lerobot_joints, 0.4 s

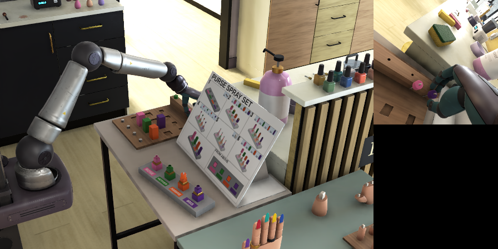R joints -23 45 -12 70 -12 32 24, 715 154 71, 0 -10 -100, 100 0 0, 22, tips 15 28 124, 24 65 125, 6 65 125, -10 41 66, -21 39 60. Torso joints 558. Base. Camera -84 -1344 1033, 39 76 -51, 89 -45 1
{"j1.pos": -23.2, "j2.pos": 44.7, "j3.pos": -11.8, "j4.pos": 70.2, "j5.pos": -12.2, "j6.pos": 31.9, "j7.pos": 24.0, "grip.pos": 23, "thumb_x.pos": 15.1, "thumb_y.pos": 28.3, "thumb_z.pos": 124.4, "index_x.pos": 23.9, "index_y.pos": 65.3, "index_z.pos": 125.4, "middle_x.pos": 6.4, "middle_y.pos": 65.2, "middle_z.pos": 125.0, "ring_x.pos": -9.7, "ring_y.pos": 40.7, "ring_z.pos": 66.0, "little_x.pos": -21.1, "little_y.pos": 38.7, "little_z.pos": 59.8, "t1.pos": 557.8, "forward.pos": 0.0, "left.pos": 0.0, "turn_left.pos": 0.0}

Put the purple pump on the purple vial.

{"j1.pos": -23.2, "j2.pos": 44.7, "j3.pos": -11.8, "j4.pos": 70.1, "j5.pos": -12.2, "j6.pos": 31.9, "j7.pos": 24.0, "grip.pos": 10, "thumb_x.pos": 15.2, "thumb_y.pos": 34.6, "thumb_z.pos": 124.4, "index_x.pos": 23.9, "index_y.pos": 57.8, "index_z.pos": 125.5, "middle_x.pos": 6.4, "middle_y.pos": 59.2, "middle_z.pos": 125.0, "ring_x.pos": -9.7, "ring_y.pos": 40.8, "ring_z.pos": 65.2, "little_x.pos": -20.8, "little_y.pos": 38.6, "little_z.pos": 59.8, "t1.pos": 557.8, "forward.pos": -0.1, "left.pos": 0.1, "turn_left.pos": 0.0}
